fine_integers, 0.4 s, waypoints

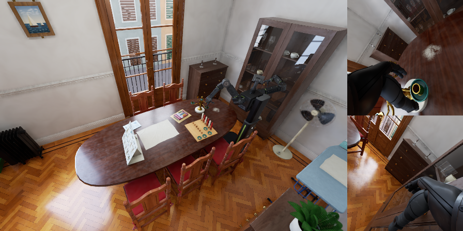R 215 -645 343, 0 0 -100, 100 0 0, 81, tips 13 -10 103, 18 89 104, 3 90 105, -11 90 102, -24 88 86. L 398 409 207, 13 8 -99, -59 81 -1, 66, tips 12 0 104, 20 -79 105, 5 -79 105, -8 -34 55, -18 -33 50. Base. Camera -795 1778 1497, 63 -41 -66, -52 -85 3
21515,-64472,34262,-22195,-22197,2,8060,1254,-1038,10328,1775,8902,10426,331,8964,10527,-1054,8992,10217,-2362,8787,8575,39839,40933,20690,-9250,28504,527,6643,1204,30,10433,2008,-7884,10522,544,-7861,10517,-821,-3406,5535,-1807,-3314,4963,0,0,0

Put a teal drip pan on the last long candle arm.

21490,-64450,34279,-22201,-22204,7,8060,1252,-1034,10329,1776,8898,10428,330,8961,10529,-1056,8989,10218,-2363,8785,8576,28916,50016,22030,-12240,28119,409,6822,1301,128,10433,2005,-7900,10519,539,-7895,10514,-823,-3331,5470,-1827,-3318,4938,-1,1,-2
